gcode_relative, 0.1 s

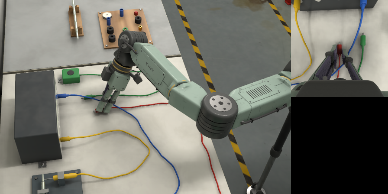R 832 -106 807, 41 21 -89, 14 -98 -17, 13. Base. Camera 861 846 1876, -12 -67 -73, -99 14 3

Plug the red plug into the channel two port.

G91 G1 X0.8 Y1.2 Z12.5 A0.0 B0.0 C0.0 S0.0
